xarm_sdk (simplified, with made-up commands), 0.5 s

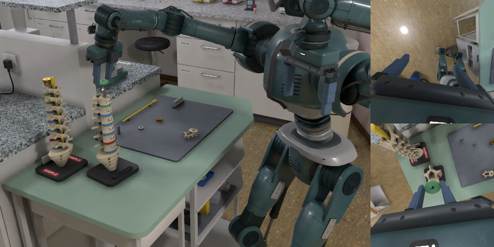R 595 -301 1159, 11 -23 -97, -90 -43 0, 40. L 323 334 1261, 0 0 -100, 0 -100 0, 110. Base. Camera 954 999 1639, -40 -80 -44, -89 46 -2
right.set_servo_cartesian([595.1, -301.5, 1158.6, -179.8, -14.7, -64.6])
right.set_gripper_position(308)
left.set_servo_cartesian([322.6, 334.5, 1261.3, 180.0, 0.0, 0.0])
left.set_gripper_position(850)
base.move(0.0, 0.0, 0.0)

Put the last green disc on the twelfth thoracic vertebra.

right.set_servo_cartesian([595.1, -301.1, 1131.4, -179.8, -14.8, -64.6])
right.set_gripper_position(286)
left.set_servo_cartesian([322.6, 334.4, 1261.3, 180.0, 0.0, 0.0])
base.move(0.0, -0.1, 0.0)
